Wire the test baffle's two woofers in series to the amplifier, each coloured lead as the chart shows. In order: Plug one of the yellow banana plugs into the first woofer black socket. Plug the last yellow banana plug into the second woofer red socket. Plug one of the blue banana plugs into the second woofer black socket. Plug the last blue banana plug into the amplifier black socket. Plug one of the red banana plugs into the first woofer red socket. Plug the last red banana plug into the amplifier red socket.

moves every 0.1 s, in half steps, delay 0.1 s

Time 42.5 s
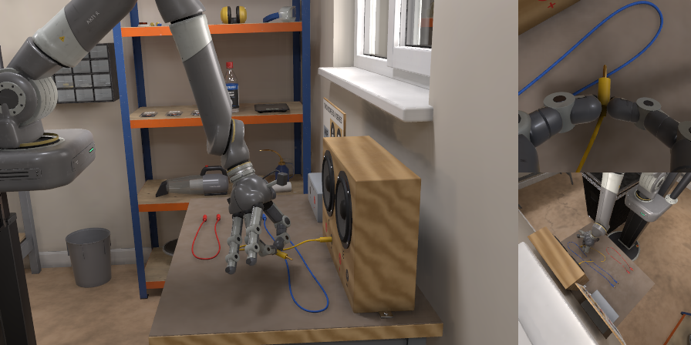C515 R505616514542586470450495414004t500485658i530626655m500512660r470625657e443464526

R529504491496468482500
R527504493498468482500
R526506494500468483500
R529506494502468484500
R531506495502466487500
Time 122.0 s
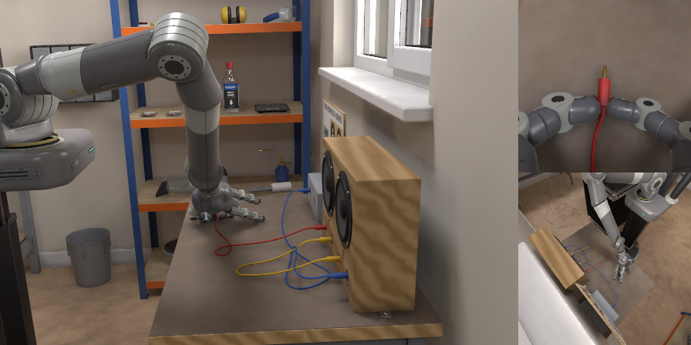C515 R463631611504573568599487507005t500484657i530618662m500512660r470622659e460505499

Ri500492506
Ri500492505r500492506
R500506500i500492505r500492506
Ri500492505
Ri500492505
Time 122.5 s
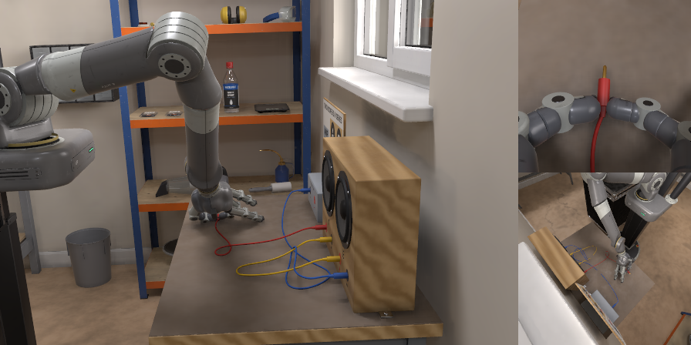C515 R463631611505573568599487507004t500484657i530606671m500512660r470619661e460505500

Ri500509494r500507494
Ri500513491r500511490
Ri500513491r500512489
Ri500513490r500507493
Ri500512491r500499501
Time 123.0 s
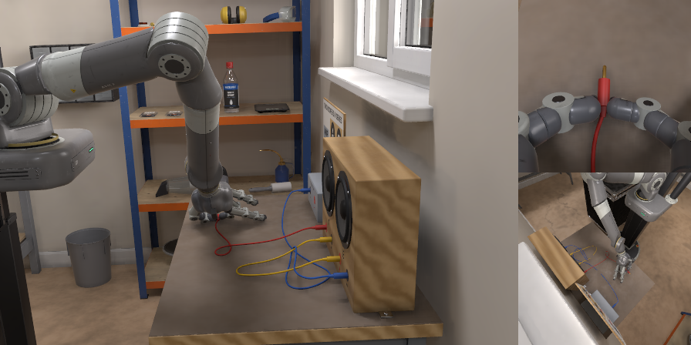C515 R463631611504573568599487507004t500484657i530615665m500512660r470630652e460505499

Ri500509492r500497503
hold
Ri500503497
hold
hold
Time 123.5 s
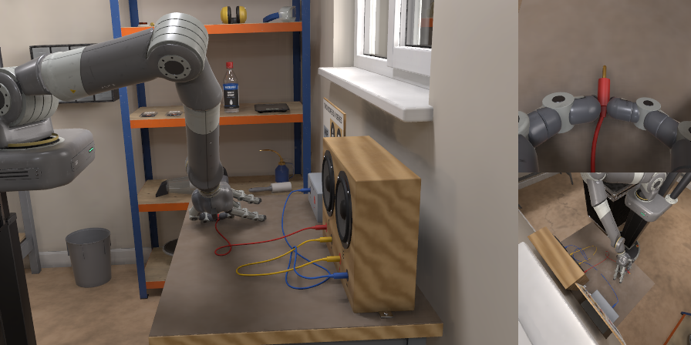C515 R463631611504573568599488507004t500484657i530623659m500512660r470626656e460506499

R500488500
R500468500500502500500
R502448501499510502500
R504440501499520502500
R509450501494528501500
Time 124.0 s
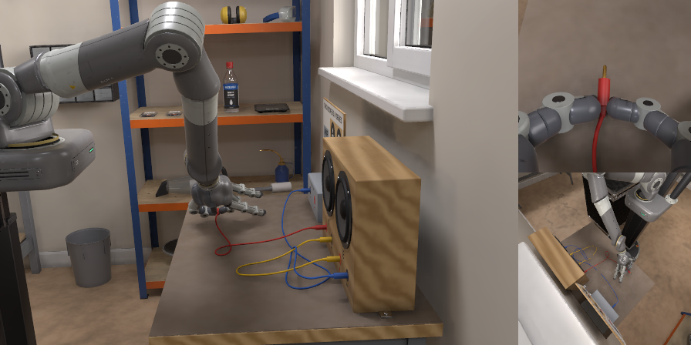C515 R464623611507573568599489502004t500484657i530625656m500512660r470625656e457494501

R512466504490532503500
R516476505488534503500
R520482502486534505500
R525486503485532507500
R529488504483532507500
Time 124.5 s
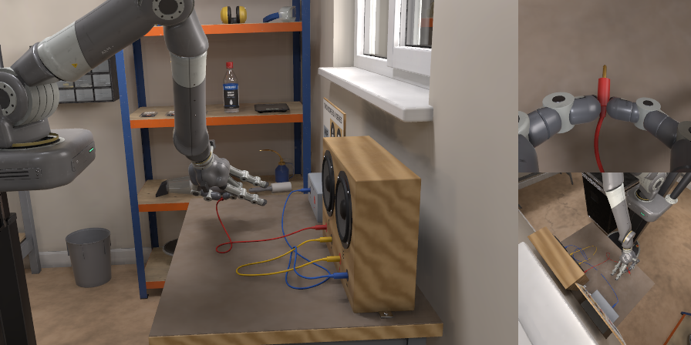C515 R469615611523580555596491472004t500484657i530625656m500512660r470625656e451475522

R534492505484532508500
R535496506485532507500
R541498505488534506500
R544498504491534506500
R545500506494536505500
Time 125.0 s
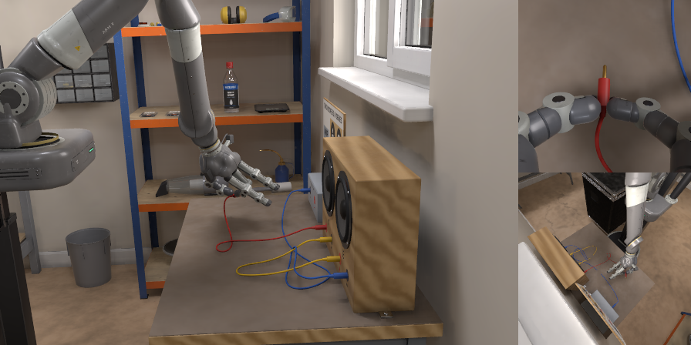C515 R479614612531588537583494445004t500484657i530625656m500512660r470625656e441464546

R546502504498536503500
R546502504503534500500
R545502503505534496500
R543502502506534492500
R540504502508534489500
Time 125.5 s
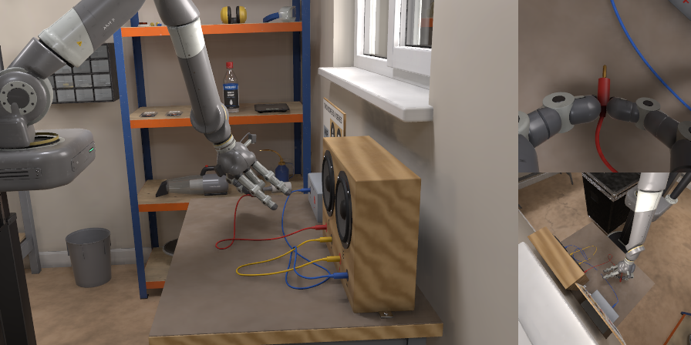C515 R492614612541587526560496420004t500484657i530625656m500512660r470625656e440466556

R540504502511532485500
R540504502511532485500
R540506502509532484500
R538508505506532485500
R541508505505532486500
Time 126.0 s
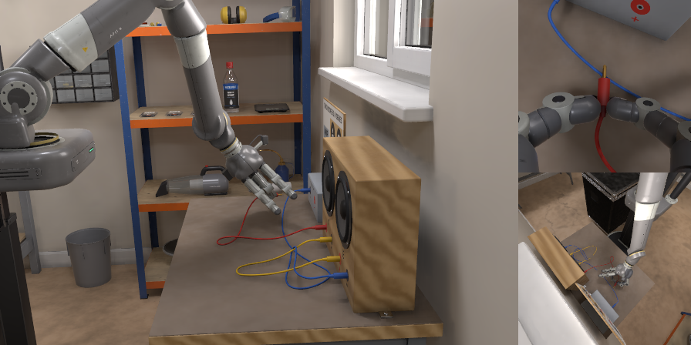C515 R504615613559579518532498405004t500484657i530626656m500512660r470625656e444474560

R544508504504532488500
R551512505504530491500
R558516505504526495500
R550514502501516498500
R539510501
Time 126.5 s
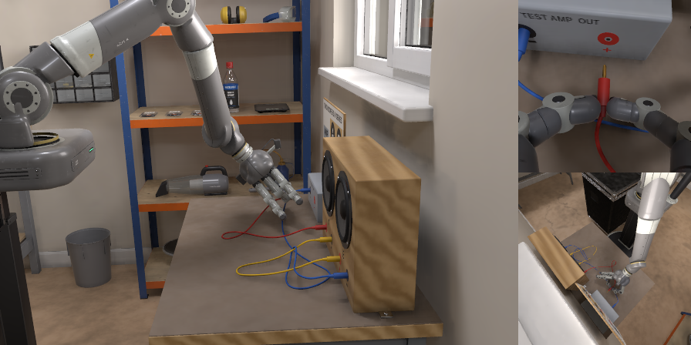C515 R518619614567574503504500400004t500484657i530626656m500512660r470625656e447483568

R519506501
hold
R500498500
hold
hold
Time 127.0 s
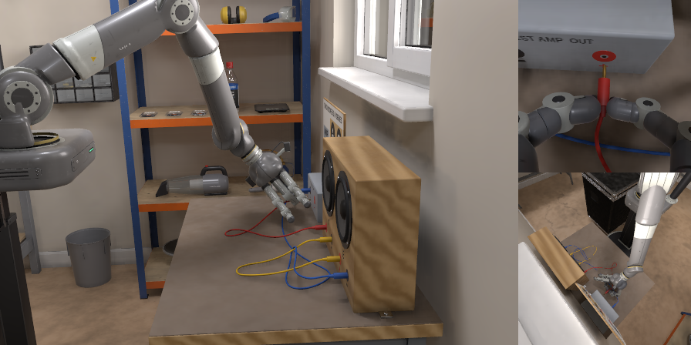C515 R522620614567574503504500400004t500484657i530626656m500512660r470625656e447484568

R500500500500502500500
R502498501
R508498503e504504495
R510498503
R510500500499500502500
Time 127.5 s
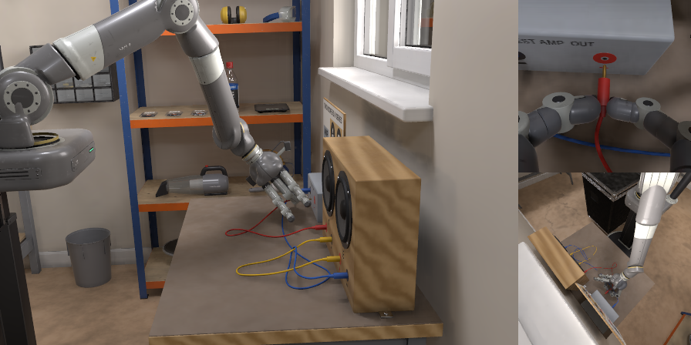C515 R523619614568574502503500400004t500484657i530626656m500512660r470625656e448485568

hold
R504502501
R504504501
R503504500
R503502500
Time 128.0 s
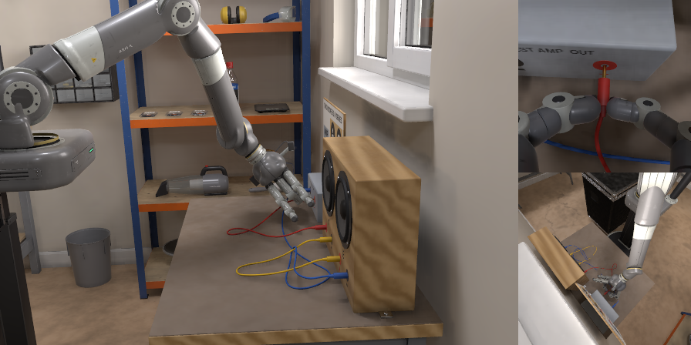C515 R524620614567574502503500400004t500484657i530626656m500512660r470625656e448486568

R506500499
R506498499
hold
hold
hold
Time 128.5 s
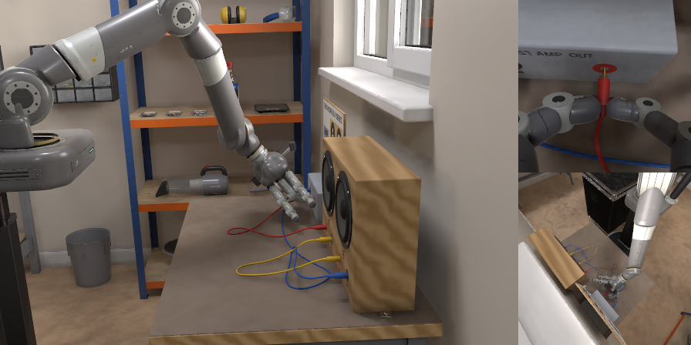C515 R525620614567574502503500400004t500484657i530626656m500512660r470625656e448486568

R504500501
R507500500
R510500500
R513500499
R513498499
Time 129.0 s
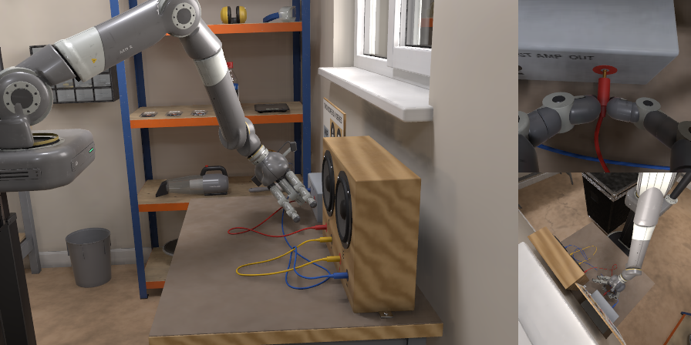C515 R526620614567574502503500400004t500484657i530626656m500512660r470625656e449487568

hold
R503498500
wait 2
Rt500507496i500501499m500488494r500501499
R500498500t500500501i500501500m500499500r500501500
Rt500498500m500501500r500501500
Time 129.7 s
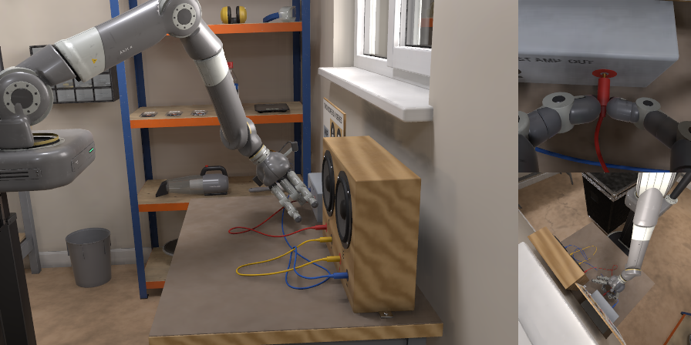C515 R527620614567574502503500400004t500484658i530625656m500512660r470625656e449487568

Rt500497500m500503500
Rt500496500i500501499m500504500
Rt500498500m500504500r500499501
Ri500501499
Ri500501499
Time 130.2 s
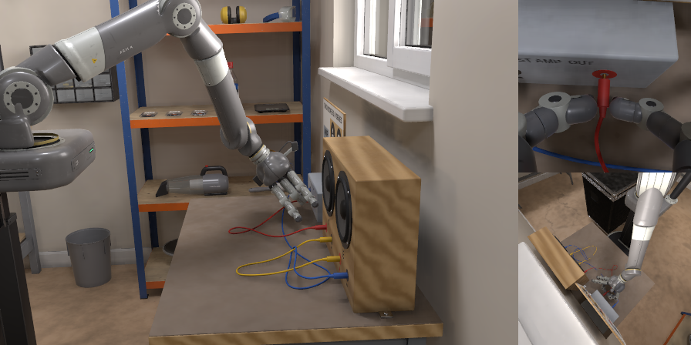C515 R527620614567574502503500400012t500481658i530624657m500516660r470625657e449487568

hold
Rt500501500i500501499
R498500499
R496502499500502500500r500499500
R493504500496504499500
R493506500492506497500
R493508500491508499500i500502498r500501499
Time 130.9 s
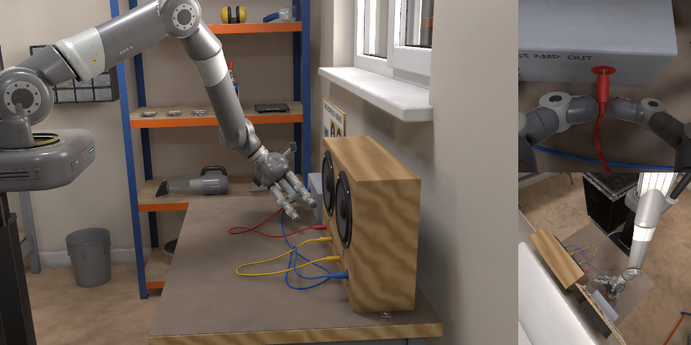C515 R525621614568574498500497400011t500481658i530623658m500517660r470624657e448488570

R496510499490508497500
R498506499492506497500
R498502499
hold
hold
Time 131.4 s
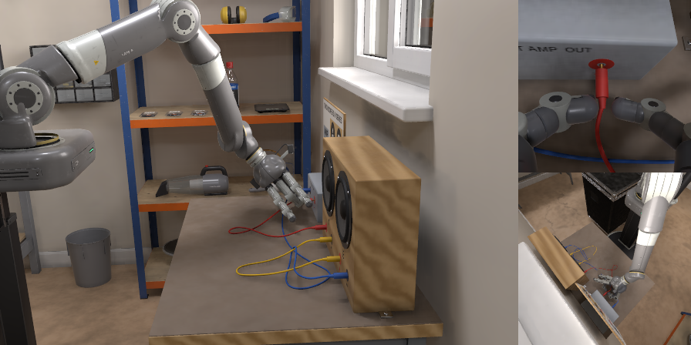C515 R525622614568572491496492400011t500481658i530623659m500517660r470625656e447490574

hold
Rt500505500i500502498m500495500
R500500500
Rm500495500
Rt500499500m500495500
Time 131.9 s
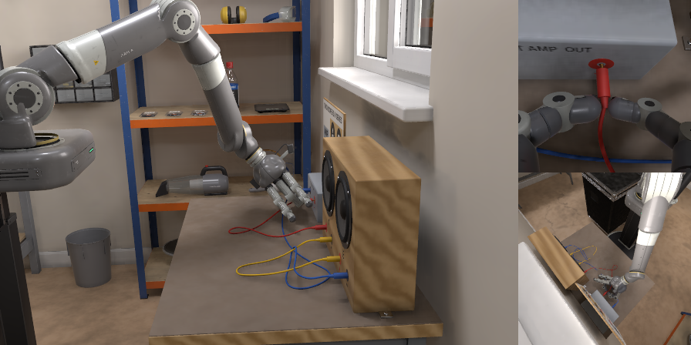C515 R525622614568572491496492400005t500485658i530622660m500513661r470625656e447490574

Rt500504497i500501499m500491495r500498502
Rt500510494i500498502m500483490r500495504
Rt500516490i500494505m500478484r500493506
Rt500516491i500492506r500492506
Ri500492506m500478485r500492506
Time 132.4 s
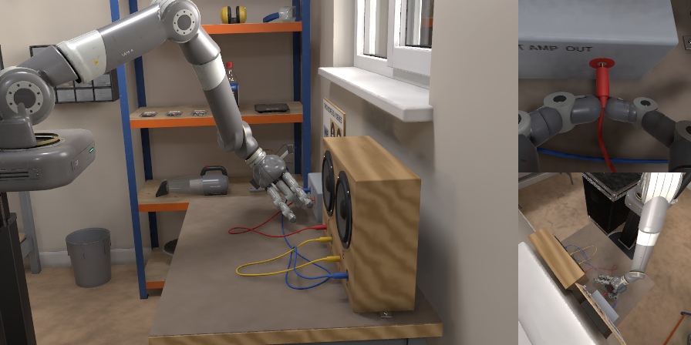C515 R525622614568573491496492400000t500486657i530615665m500509659r470618662e447490574

R503496500i500494504r500492506
R507496500t500515491i500498501r500492505
R510496500r500492505
R513496499i500502498r500492505
R517496500r500492504
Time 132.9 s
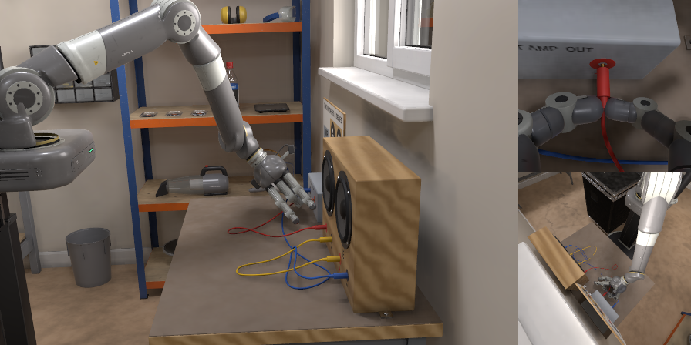C515 R525623614568573491496492400000t500487657i530603673m500509659r470606670e447490574

R520496500r500492504
R521494498t500514492r500493504
R521494498498500499500
Rr500496503
R511494498
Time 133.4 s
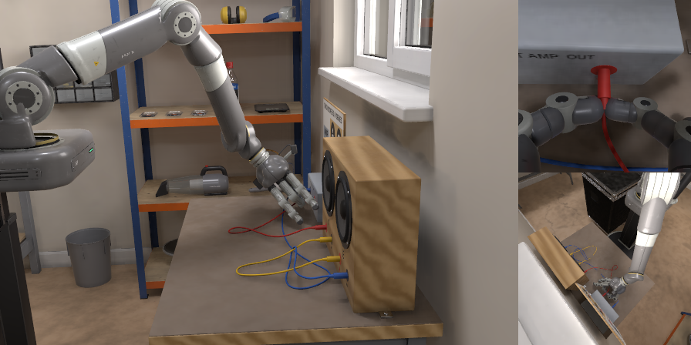C515 R527623614568573491496491400000t500487657i530602674m500509659r470597675e448491574

R507494497
R501494498
R497494498
R497496498
Rt500513493m500480488r500499500
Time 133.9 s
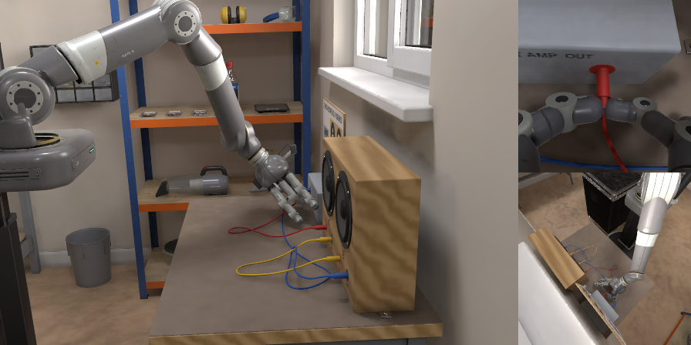C515 R527622614568573491496491400000t500487657i530602674m500509659r470595677e447491574

R501496498t500514492m500479487
Rt500514491m500478486
hold
Rt500515491
hold
Rt500513492i500503498m500481487r500503498
Rt500505496i500513492m500492494r500515492
Rt500496499i500520485m500505499r500522488
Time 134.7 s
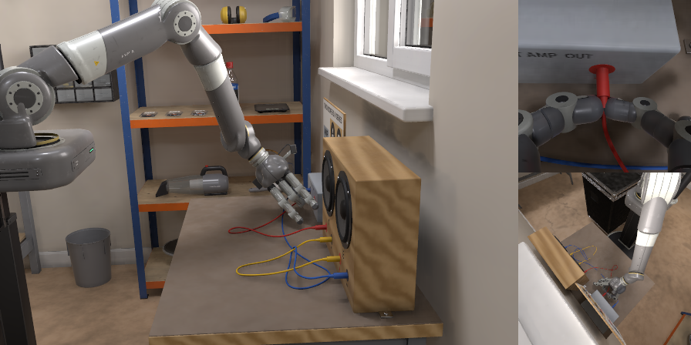C515 R526622614568573491496491400000t500487658i530601674m500509659r470596676e447491574

Rt500493501i500518487m500509501r500519488
R500498500t500493501m500510501r500515489
Rt500494500r500509492
Rt500498500i500505496m500502501r500511491
Ri500505496r500508493
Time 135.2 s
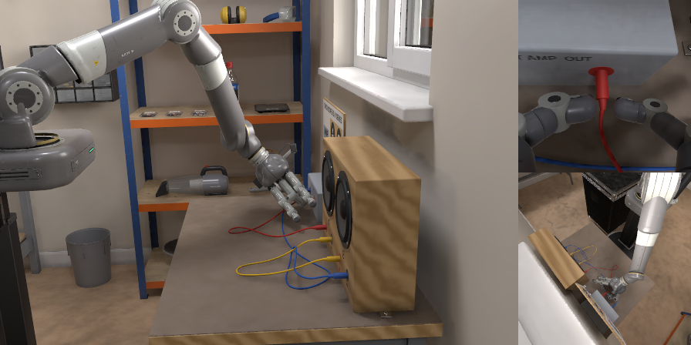C515 R527622614568573491496491400017t500479658i530620661m500520660r470619662e447491574

Ri500504496m500499500r500504496
hold
Ri500503497
Ri500503497
hold
R494492501t500492500m500508500
